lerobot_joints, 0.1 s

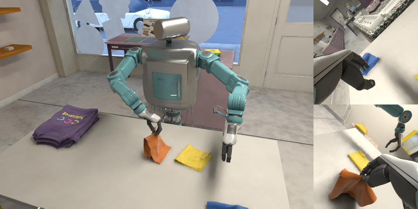R joints 86 5 -76 55 100 -63 -46, 566 65 932, 0 6 -100, 4 100 6, 0, tips 15 47 122, 24 55 125, 4 55 125. L joints 81 45 -56 56 64 -63 5, 679 428 968, 0 0 -100, -100 0 0, 39, tips 15 -20 124, 21 -74 125, 4 -75 126. Torso joints 278. Base. Camera 1458 420 1618, -82 -31 -48, -33 94 -4
{"right_j1.pos": 85.7, "right_j2.pos": 5.0, "right_j3.pos": -75.8, "right_j4.pos": 55.1, "right_j5.pos": 99.8, "right_j6.pos": -63.1, "right_j7.pos": -45.9, "right_grip.pos": 0, "right_thumb_x.pos": 15.0, "right_thumb_y.pos": 46.8, "right_thumb_z.pos": 121.8, "right_index_x.pos": 23.9, "right_index_y.pos": 55.0, "right_index_z.pos": 124.9, "right_middle_x.pos": 4.5, "right_middle_y.pos": 55.3, "right_middle_z.pos": 124.5, "left_j1.pos": 81.2, "left_j2.pos": 45.4, "left_j3.pos": -55.6, "left_j4.pos": 56.0, "left_j5.pos": 63.9, "left_j6.pos": -63.5, "left_j7.pos": 5.2, "left_grip.pos": 41, "left_thumb_x.pos": 14.7, "left_thumb_y.pos": -19.9, "left_thumb_z.pos": 124.4, "left_index_x.pos": 21.2, "left_index_y.pos": -74.0, "left_index_z.pos": 125.4, "left_middle_x.pos": 3.7, "left_middle_y.pos": -74.5, "left_middle_z.pos": 125.7, "t1.pos": 277.5, "forward.pos": 0.0, "left.pos": 0.0, "turn_left.pos": 0.0}

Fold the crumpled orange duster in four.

{"right_j1.pos": 86.5, "right_j2.pos": 4.0, "right_j3.pos": -76.1, "right_j4.pos": 56.6, "right_j5.pos": 99.7, "right_j6.pos": -62.0, "right_j7.pos": -43.3, "right_grip.pos": 0, "right_thumb_x.pos": 19.7, "right_thumb_y.pos": 72.6, "right_thumb_z.pos": 107.4, "right_index_x.pos": 19.5, "right_index_y.pos": 34.7, "right_index_z.pos": 114.8, "right_middle_x.pos": 4.7, "right_middle_y.pos": 46.1, "right_middle_z.pos": 120.1, "left_j1.pos": 81.1, "left_j2.pos": 45.3, "left_j3.pos": -55.6, "left_j4.pos": 55.9, "left_j5.pos": 63.9, "left_j6.pos": -63.4, "left_j7.pos": 5.2, "left_grip.pos": 41, "left_thumb_x.pos": 14.8, "left_thumb_y.pos": -19.7, "left_thumb_z.pos": 124.4, "left_index_x.pos": 21.2, "left_index_y.pos": -74.1, "left_index_z.pos": 125.4, "left_middle_x.pos": 3.8, "left_middle_y.pos": -74.2, "left_middle_z.pos": 125.6, "t1.pos": 278.3, "forward.pos": 0.0, "left.pos": 0.0, "turn_left.pos": 0.0}
